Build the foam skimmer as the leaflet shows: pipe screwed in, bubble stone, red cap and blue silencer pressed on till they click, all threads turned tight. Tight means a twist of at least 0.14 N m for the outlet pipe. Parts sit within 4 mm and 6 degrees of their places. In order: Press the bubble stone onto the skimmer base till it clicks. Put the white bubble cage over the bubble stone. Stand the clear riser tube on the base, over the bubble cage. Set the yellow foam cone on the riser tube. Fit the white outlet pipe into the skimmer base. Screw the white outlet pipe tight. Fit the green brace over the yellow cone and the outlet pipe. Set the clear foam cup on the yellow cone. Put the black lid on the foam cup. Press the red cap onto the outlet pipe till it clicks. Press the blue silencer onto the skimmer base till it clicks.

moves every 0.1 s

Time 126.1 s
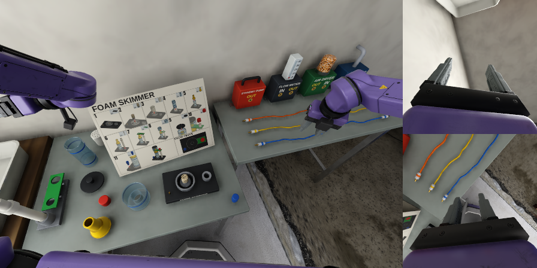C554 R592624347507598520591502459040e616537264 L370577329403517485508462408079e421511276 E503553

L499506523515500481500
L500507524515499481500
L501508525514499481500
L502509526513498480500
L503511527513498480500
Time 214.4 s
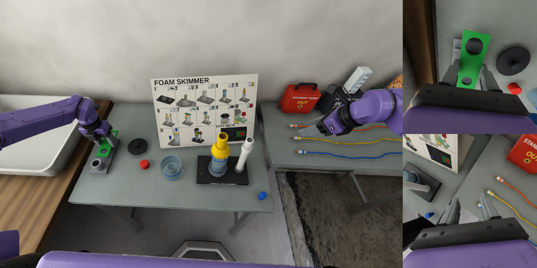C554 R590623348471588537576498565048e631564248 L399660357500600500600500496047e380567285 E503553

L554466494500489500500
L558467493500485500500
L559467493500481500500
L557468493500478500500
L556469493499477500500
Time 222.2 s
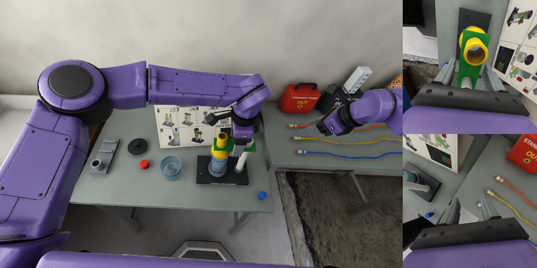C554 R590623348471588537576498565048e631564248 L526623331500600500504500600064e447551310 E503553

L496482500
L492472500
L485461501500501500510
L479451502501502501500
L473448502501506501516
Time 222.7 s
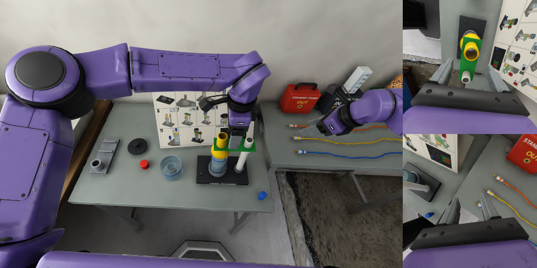C554 R590623348471588537576498565048e631564248 L521609332500600501506500600081e442544308 E503553

L469454501502513502500
L467468500503519503505
L468485500504522504500
L470500500505523504505
L473511500505523504500
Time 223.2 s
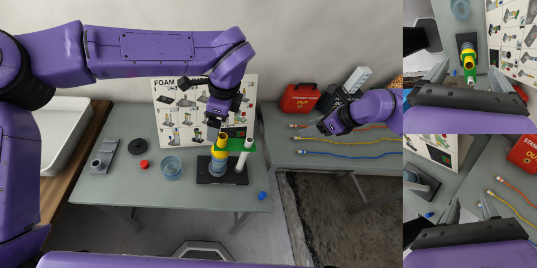C554 R590623348471588537576498565048e631564248 L508599332497600507533495594091e431536304 E503553

L476517500505522503500
L477519500505522503500
L477519499505522503500
L477519499505523503500
L478519499504523504500
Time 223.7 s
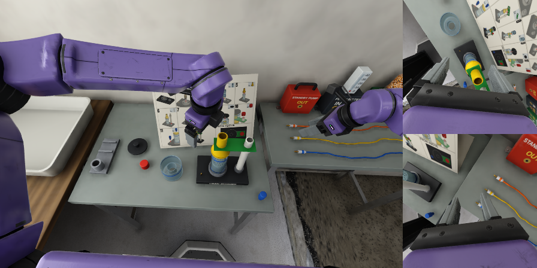C554 R590623348471588537576498565048e631564248 L498607332496599515563490577091e421537302 E503553

L478519499504523504500
L478519499505523504500
L478519498505522503500
L479519498505522503500
L479520498505522503500
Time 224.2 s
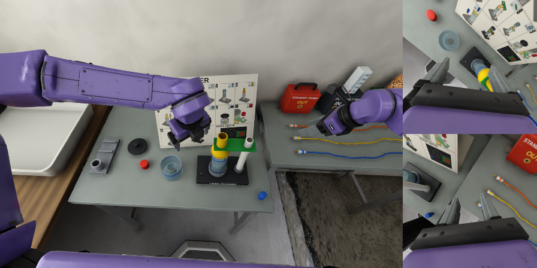C554 R590623348471588537576498565048e631564248 L489615331498597523585490552091e413539300 E503553

L480520498505523503500
L480521497504523503500
L481521496504523503500
L482521495505522503500
L482522494505522503500
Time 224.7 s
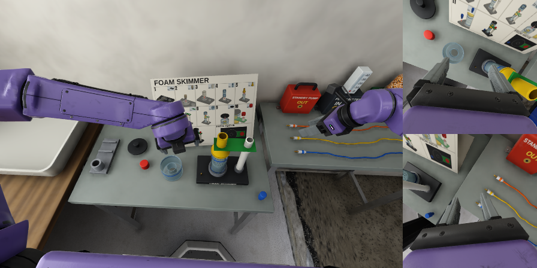C554 R590623348471588537576498565048e631564248 L481624330502595530598491520091e404542298 E503553

L483522494505522504500
L483522494505523504500
L483522494505523503500
L482523494504523503500
L480526493504522503500
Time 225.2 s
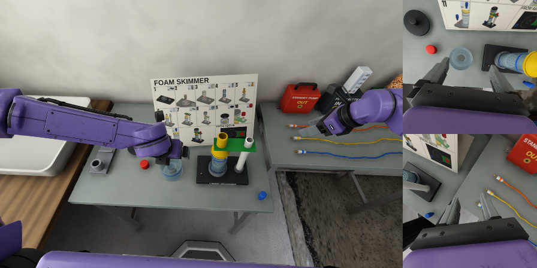C554 R590623348471588537576498565048e631564248 L474634327509593535599496486091e395545294 E503553

L479530492504521503500
L480536492504518503500
L484537494503513502500
L491531499502507501500
L497522502
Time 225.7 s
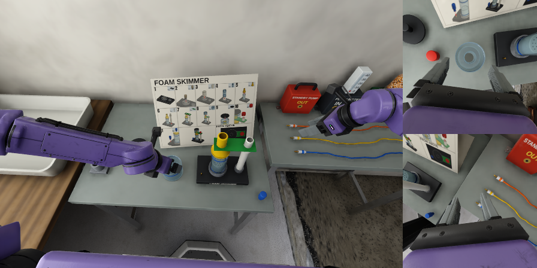C554 R590623348471588537576498565048e631564248 L467648325514592537594500466091e390552292 E503553

hold
hold
hold
hold
hold
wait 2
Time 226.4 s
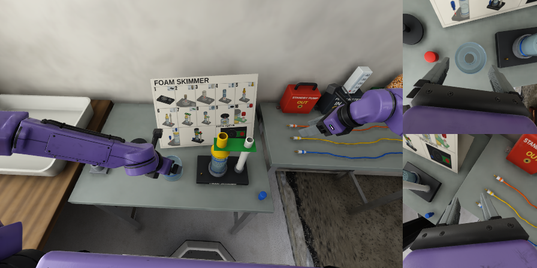C554 R590623348471588537576498565048e631564248 L467650326514592537594500466091e390553293 E503553

L501505502
L502512504
L504522508
L505529512
L505530512
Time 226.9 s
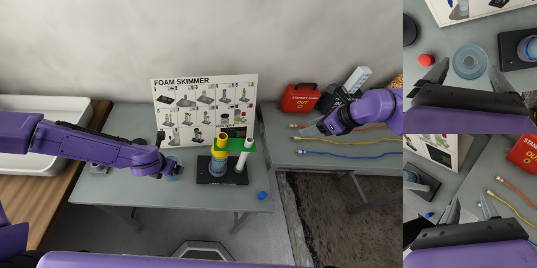C554 R590623348471588537576498564048e631564248 L468657329513592537594500466091e393556297 E503553

L504527511500501500500
L503520508
L503514505
L502508503500500500500
hold
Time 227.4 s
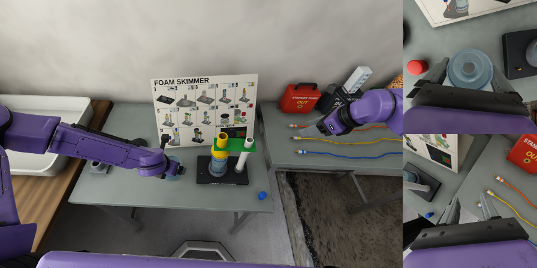C554 R590623348471588537576498564048e631564248 L470665332514592537594500465091e397562301 E503553

L500501501
hold
L500500500500500500490
hold
L500500500
hold
L500500500500500500494
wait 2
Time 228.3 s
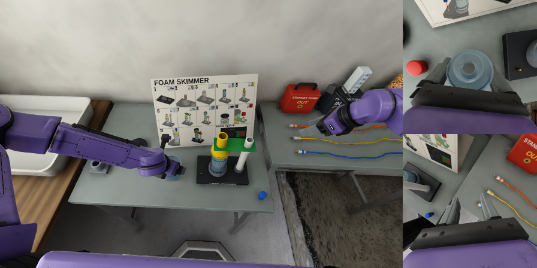C554 R590623348471588537576498565048e631564248 L470665332513592537594500465086e397562301 E503553

L500494500
L501486500
L506471498
L512458496
L519447495
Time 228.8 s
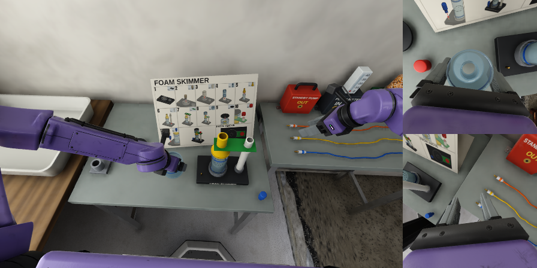C554 R590623348471588537576498565048e631564248 L472655331514592537594500465086e397557299 E503553

L523441494
L526438493500501500500
L527437493500503500500
L527437493500505500500
L528438493500506500500
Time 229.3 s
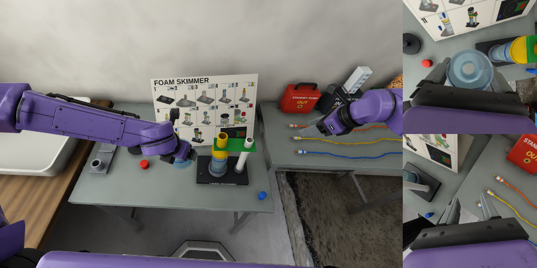C554 R590623348471588537576498565048e631564248 L483628328515592536593500462086e399543296 E503553

L530438495500506500500
L532439496500506500500
L533439497499506500500
L535442498499506500500
L540450503500506500500
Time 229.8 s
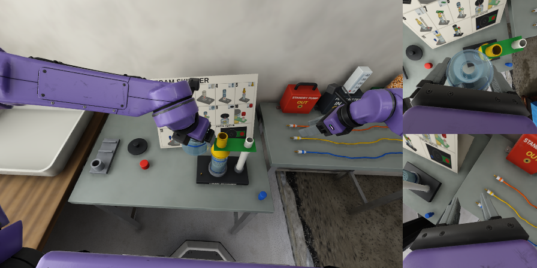C554 R590623348471588537576498564048e631564248 L497603327517592534589500454086e406533293 E503553

L546463509500506499500
L550483515
L548501516500503499500
L535513513
L519516507
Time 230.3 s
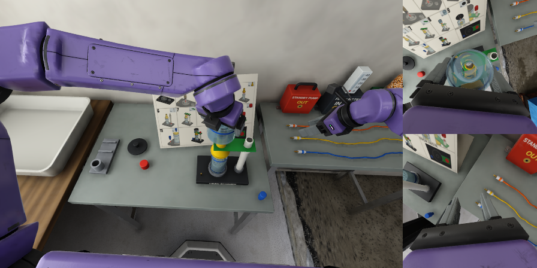C554 R590623348471588537576498564048e630564248 L515599332519592533586500450086e422530298 E503553

L506512503
hold
L499502500
hold
hold
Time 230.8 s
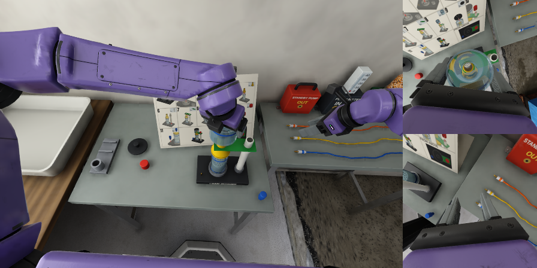C554 R590623348471588537576498564048e631564248 L516601333520592534586500450086e424532300 E503553

hold
hold
hold
L500501500
L500503501
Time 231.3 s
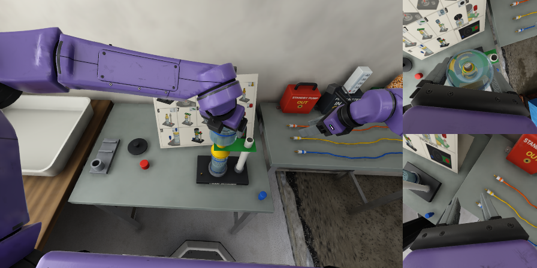C554 R590623348471588537576498564048e631564248 L516601333520592534586500450086e424532300 E503553

L500506501
L500507500
L500507500
L500507500
L499507500
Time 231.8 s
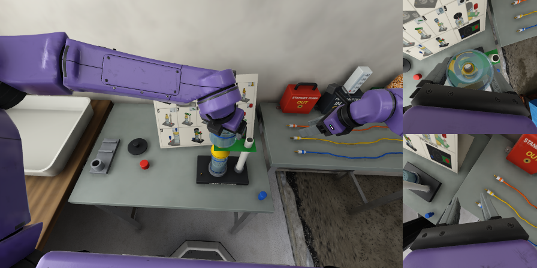C554 R590623348471588537576498564048e631564248 L516604333520592534586500450086e425533301 E503553

L499507499
L499507499
L500507500
L500507500e503499500
L500507500
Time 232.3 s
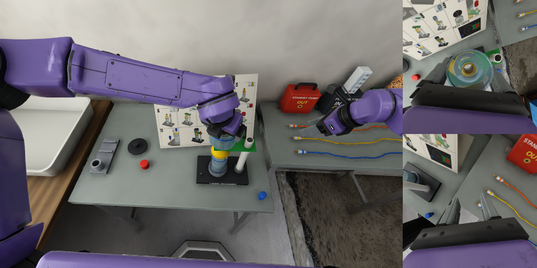C554 R590623348471588537576498565048e631564248 L516608333520592534586500450086e425534301 E503553

L500506500
L500506500
L500507500
L499507500
L499507499
